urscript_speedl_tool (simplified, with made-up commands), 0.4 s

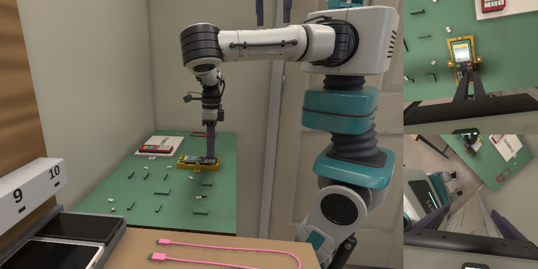R 263 -116 1027, 10 99 6, -47 -1 88, 128. L 32 341 857, 0 100 0, 13 0 99, 14. Base. Camera 388, 0 30 95, 100 0 0

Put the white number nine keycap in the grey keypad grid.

right: speedl(in_tool([0.000, 0.000, 0.000, 0.00, 0.00, 0.00]), a=5)
right: rq_move(0)
left: speedl(in_tool([0.000, 0.000, 0.003, 0.00, 0.00, 0.01]), a=5)
left: rq_move(198)
set_base([0.000, 0.000, 0.000])
